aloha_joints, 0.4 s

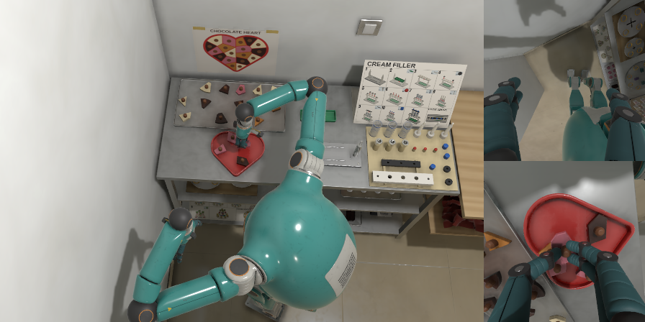R joints 66 95 -34 131 96 -89 -40, 381 -308 870, 0 -1 -100, -12 99 -1, 6, tips 0 -12 145, 12 11 146, -12 11 147. L joints 108 84 -39 137 -55 105 -3, 309 208 1023, 0 0 -100, 0 -100 0, 126, tips 0 75 145, 12 -74 147, -12 -74 147. Torso joints 388. Base. Camera -99 534 2661, 22 -38 -90, -86 -51 0
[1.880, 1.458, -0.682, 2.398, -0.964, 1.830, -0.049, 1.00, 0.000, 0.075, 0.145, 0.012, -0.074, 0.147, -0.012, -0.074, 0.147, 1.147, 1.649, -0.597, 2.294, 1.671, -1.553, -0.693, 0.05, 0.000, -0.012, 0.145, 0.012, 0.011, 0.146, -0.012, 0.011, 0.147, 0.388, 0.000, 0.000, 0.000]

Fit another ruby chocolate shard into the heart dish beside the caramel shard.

[1.879, 1.458, -0.682, 2.398, -0.964, 1.830, -0.049, 1.00, 0.000, 0.075, 0.145, 0.012, -0.074, 0.147, -0.012, -0.074, 0.147, 1.099, 1.657, -0.607, 2.297, 1.640, -1.492, -0.698, 0.00, 0.000, -0.003, 0.141, 0.012, 0.004, 0.144, -0.012, 0.004, 0.144, 0.388, 0.000, 0.000, 0.000]
